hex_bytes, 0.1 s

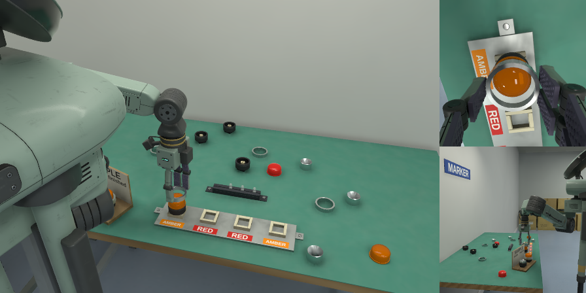R -113 626 797, 0 100 0, 39 0 92, 54. Base. Camera 716, 0 52 85, 100 -1 0

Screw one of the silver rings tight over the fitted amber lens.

8008018658008008009EC800800800
